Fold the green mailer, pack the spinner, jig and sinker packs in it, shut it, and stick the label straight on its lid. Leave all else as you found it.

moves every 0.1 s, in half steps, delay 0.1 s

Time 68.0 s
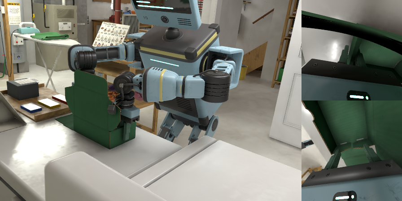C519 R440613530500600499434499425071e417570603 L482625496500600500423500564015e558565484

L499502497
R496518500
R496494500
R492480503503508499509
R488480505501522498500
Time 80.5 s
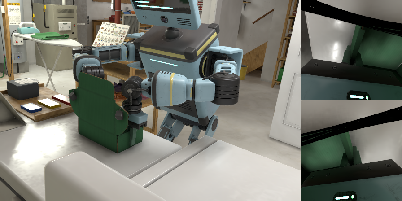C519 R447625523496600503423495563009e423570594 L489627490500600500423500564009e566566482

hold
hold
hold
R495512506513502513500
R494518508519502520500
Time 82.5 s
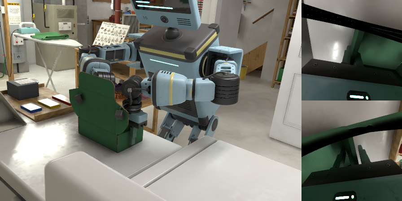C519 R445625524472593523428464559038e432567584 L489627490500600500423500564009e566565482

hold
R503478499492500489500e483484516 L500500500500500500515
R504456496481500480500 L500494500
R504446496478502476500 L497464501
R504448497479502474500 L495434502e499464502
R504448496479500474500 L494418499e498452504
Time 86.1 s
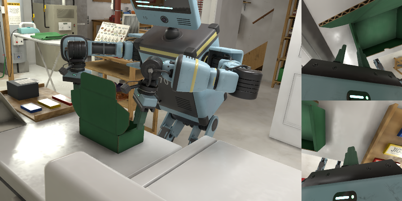C519 R426606546500600500402500518000e408563621 L495606485482598503472492596034e582559480

R469510554500462500540 L517490488499534511500
R471512555500464500540 L517492488499534511500
R471510555500464500532 L517488488499534511500
R471510555502462501500 L517490488499534511500
R471510555502462501500 L517490488499534511500
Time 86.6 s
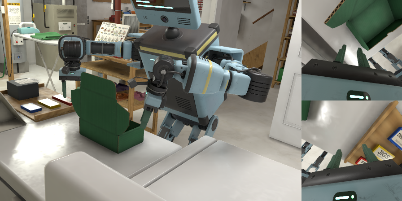C519 R418609561500600499401500483071e405565637 L500603482474596510506491599034e590561481

R471512555500462500500 L517490488498536513500
R472512553501464498500 L517488488498536513500
R469510554500464500500 L517490488499536511500
R469508554500462500500e505496558 L517490488499534511500e519498503
R471510555500462500500 L516490490499534511500
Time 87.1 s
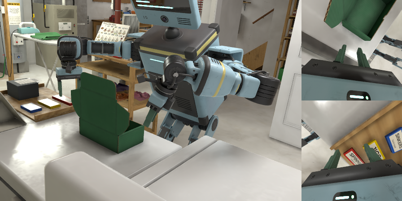C519 R410612576500600499413500450074e405567653 L504600478469593518539495592034e596563481

R471510555500462500500 L519488489499534511500
R471510555500464500500 L517488488499532511500
R467510557500472500500 L511494492499522506500
R467510557500480500500
R480508537502488501500
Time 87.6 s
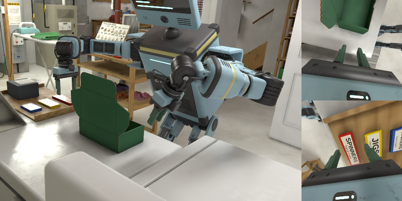C519 R402614591500600499434500425074e408567668 L509598476467590527563500577034e599564482

hold
R500500500
hold
R500504500
R504530500500502500500
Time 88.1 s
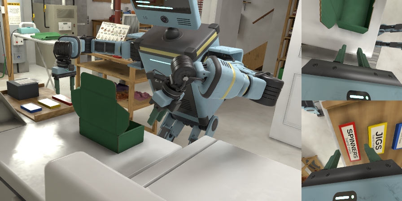C519 R399615595500600500438500422074e409567672 L509598476467591527564500577034e599564482

R508556497
R507558499
R503544499
R500524500
hold
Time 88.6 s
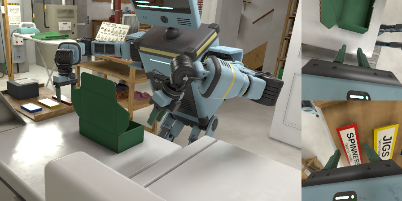C519 R400626595500600500437500422074e409570672 L509598476467591527564500577034e599564482

hold
hold
R500500500498502499460
R500500500498502499460
R500500500500500500460
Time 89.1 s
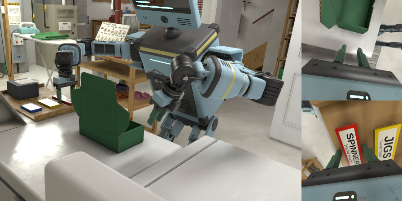C519 R400627595500600499437500423059e409570672 L509598476467591527563500577034e599564482

R500500500502500501460
R500500500500500500490
R500500500500500500490
R500476500500500500490
R501432498e498478495
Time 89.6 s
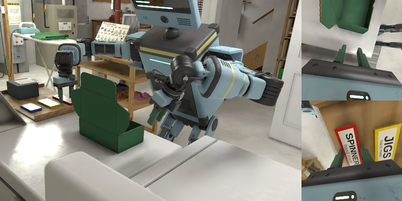C519 R400627595500600500437500423049e409570672 L509598476467591527563500577034e599564482

R511412478e492472476
R528424449e485478446
R543454423e481488421
R550474409e483492404
R554488404e487496400
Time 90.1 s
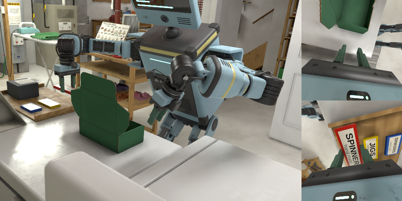C519 R407609583500600500437500423049e407565663 L509598476467591527563500577034e599563482

R554492404e494496394
R552492403e500496400
R552492403e508492399
R554490404
R556490405
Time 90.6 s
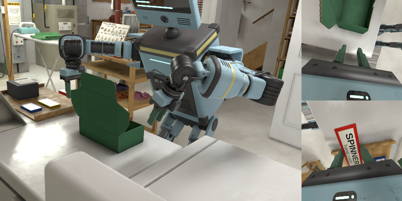C519 R421607557500600500437500423049e406564635 L509598476467591527563500577034e599564482

R559494409500502500500
R563494413
R572494417e539490412
R580494424e543488417
R584494430e548492421
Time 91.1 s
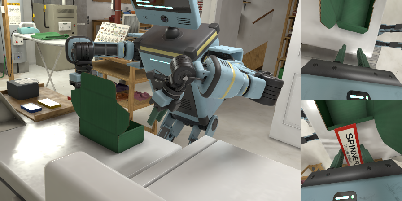C519 R439605533500600500436500423049e414562608 L509598476467591527563500577034e599563482

R586498431e555496420
R584496430e561494423
R585498428e569494425
R579508434e569500432
R569528442e562510446
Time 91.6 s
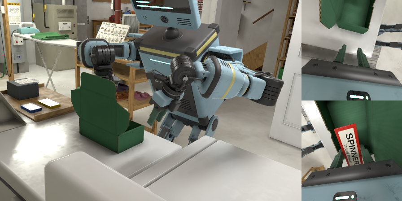C519 R462604514500600500436500423049e430560587 L509598476467591527563500577034e599564482

R548536461
R520518483
hold
hold
R500500500
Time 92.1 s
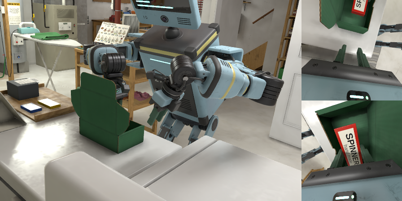C519 R470609508500600500436500423049e439562578 L509598476467591527564500577034e599563482

R505516498
R511546496
R511566496
R505570498
R502558501
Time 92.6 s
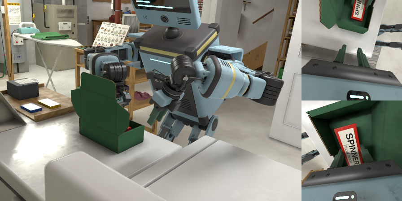C519 R472619507500600500436500423049e440567578 L509598476467591527563500577034e599563482

R500546500
R500528500e500508500
R500512500
hold
hold
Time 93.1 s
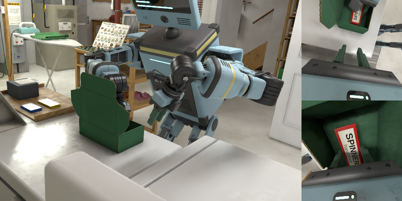C519 R472628507500600500436500423049e440572578 L509598476467591527563500577034e599564482

hold
R500500500500500500518
hold
hold
hold
R500478500
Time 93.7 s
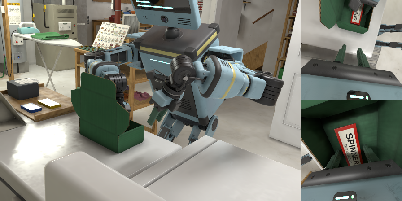C519 R472628507500600500436500423067e440572578 L509598476467591527563500577034e599564482

R500436500
R493408505
R481406515
R462428532e463460531
R438458549e441476551
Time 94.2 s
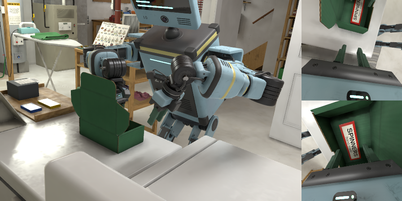C519 R470612508500600500436500423067e438564579 L509598476467591527563500577034e599564482

R424484563e433494563
R421494566e435502568
R421498566e439502573
R422502567e445508571
R421498566500498500510e450502574
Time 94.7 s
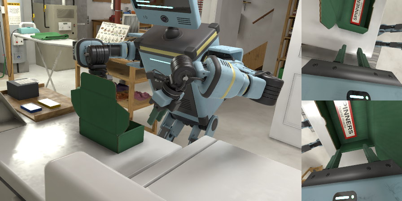C519 R451606524500600499436499423067e422562596 L509598476467591527564500577034e599563482

R421500566e456502574
R422500564e463502575
R422508567e467506575
R422508564
R422514564
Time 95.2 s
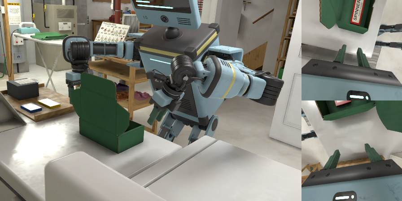C519 R430606542500600499437499423077e410563617 L509598476467591527563500577034e599563482

R422516564
R422516564
R421516561
R420516563502498501500e492500565
R422516564
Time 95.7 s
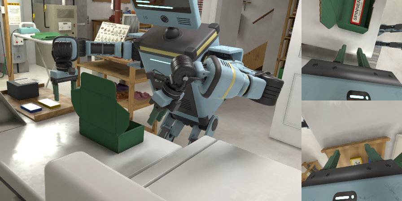C519 R408610559500600499437500423077e405566636 L509598476467591527563500577034e599564482

R422514564
R425516561
R430516557500500500500
R448512541
R474504521
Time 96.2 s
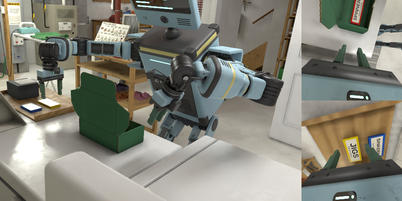C519 R388615576500600500438500422077e405567651 L509598476467591527563500577034e599564482

hold
hold
hold
hold
R498530499
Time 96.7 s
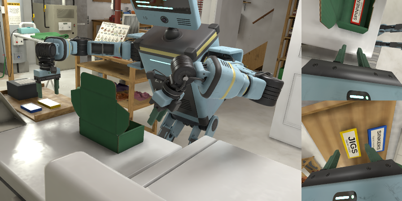C519 R385615578500600500438500422077e405567653 L509598476467591527563500577034e599564482

R496558498e501514498
R496562500e501516498
R497544501e501508503
R500524500e501508503
R500506500
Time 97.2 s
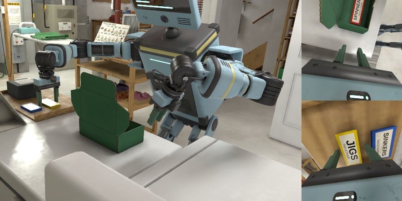C519 R384626578500600500438500422077e405570653 L509598476468591527563500577034e599564482

hold
hold
R500500500500500500460
R500500500500500500460
R500500500500500500460
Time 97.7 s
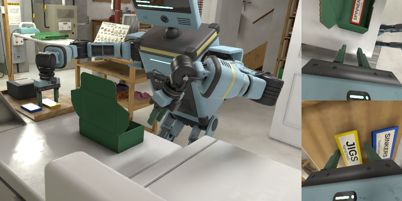C519 R384627578500600500438500422067e405571653 L509598476467591527563500577034e599564482

R500500500500500500460
R500500500500500500490
R500500500500500500490
R500476500500500500490
R501434498
R518412487
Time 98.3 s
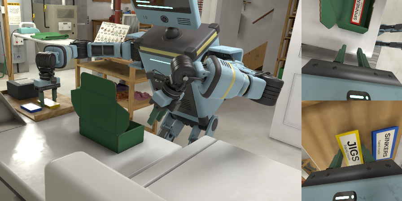C519 R384625578500600500438500422054e405570653 L509598476467591527563500577034e599564482

R545424464
R567450446e498478454
R577474435501502498500e500484446
R583488432
R585492433
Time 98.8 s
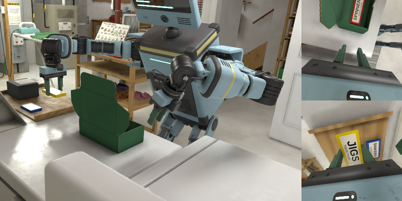C519 R396609568500600500437500422054e405564644 L509598476467591527563500577034e599563482

R585490433
R585490433e511492428
R585492433500502500500e516490423
R585490433e520492423
R583492432e526492421
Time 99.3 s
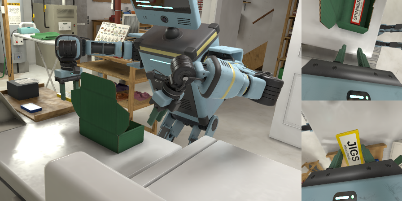C519 R419607550500600500436500423054e407563625 L509598476467591527563500577034e599564482

R583492432
R583496432
R584496430
R584496430
R584496430e554492422
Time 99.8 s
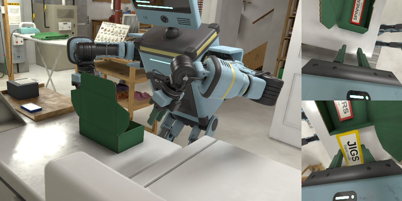C519 R442605531500600500436500423054e417562603 L509598476467591527563500577034e599564482

R583496432e560490425
R583496432e567490428
R577508435e569496434
R568530444
R545536462
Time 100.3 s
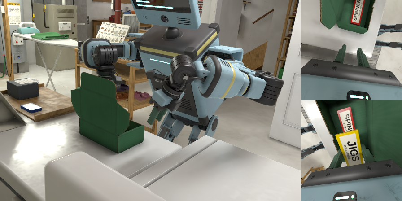C519 R464605512500600500436500423054e434560583 L509597476467591527564500577034e599563482

R520518483
hold
hold
hold
R502540501
